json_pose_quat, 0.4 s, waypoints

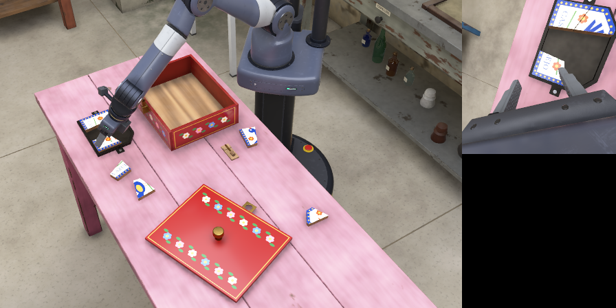R 490 -466 72, -4 -49 -87, -97 22 -8, 71. Base. Camera 1728 187 1363, -68 -14 -72, -19 98 -1
{"arm": {"position": [0.490, -0.466, 0.072], "rotation": [0.173, 0.595, -0.763, 0.185], "gripper": 0.071}, "base": [0.000, 0.000, 0.000]}

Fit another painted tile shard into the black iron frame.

{"arm": {"position": [0.516, -0.446, 0.083], "rotation": [0.191, 0.741, -0.574, 0.293], "gripper": 0.066}}
